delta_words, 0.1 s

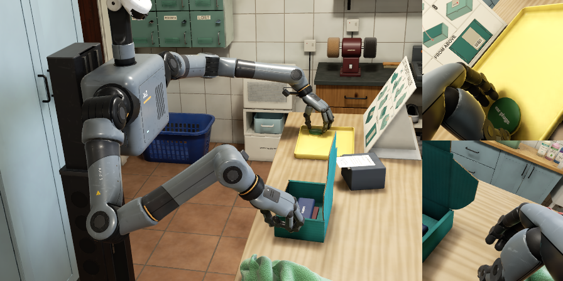R 137 725 1154, 9 95 30, 96 0 -30, 32, tips 17 22 123, 26 71 125, 6 71 124, -13 40 67. L 376 817 1994, 1 100 1, -84 1 55, 47, tips 17 -15 124, 26 -78 125, 6 -78 125, -15 -75 122. Base. Camera 1688, -2 39 92, 100 5 0

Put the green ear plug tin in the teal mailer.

R right 0 open 1t500500500i500500500m500500500r500500499 L right 0 open 29t500515500i502485500m500486500r499485500 B500500500
